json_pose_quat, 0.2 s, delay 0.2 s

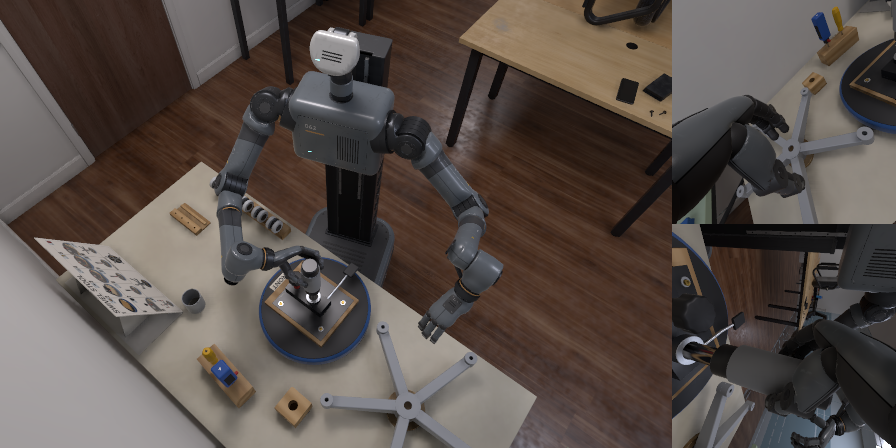R 474 48 281, 19 80 -58, -97 23 0, 50, tips 17 13 123, 27 80 124, 6 79 125, -15 75 121. L 511 426 321, 0 0 -100, -86 50 1, 62, tips 17 -8 123, 27 -86 124, 6 -86 125, -16 -86 121. Base. Camera 1021 329 1516, -50 -18 -84, -33 94 -1
{"right": {"position": [0.474, 0.048, 0.281], "rotation": [0.360, -0.553, 0.695, 0.285], "gripper": 0.050, "thumb": [0.017, 0.013, 0.123], "index": [0.027, 0.080, 0.124], "middle": [0.006, 0.079, 0.125], "ring": [-0.015, 0.075, 0.121]}, "left": {"position": [0.511, 0.426, 0.321], "rotation": [0.001, 0.499, -0.867, -0.003], "gripper": 0.062, "thumb": [0.017, -0.008, 0.123], "index": [0.027, -0.086, 0.124], "middle": [0.006, -0.086, 0.125], "ring": [-0.016, -0.086, 0.121]}, "base": [0.000, 0.000, 0.000]}

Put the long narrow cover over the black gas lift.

{"right": {"position": [0.474, 0.047, 0.220], "rotation": [0.360, -0.553, 0.695, 0.284], "gripper": 0.035, "thumb": [0.018, 0.027, 0.122], "index": [0.026, 0.071, 0.124], "middle": [0.006, 0.075, 0.123], "ring": [-0.015, 0.074, 0.121]}, "left": {"thumb": [0.016, -0.008, 0.123], "index": [0.027, -0.086, 0.125], "middle": [0.006, -0.087, 0.125]}}
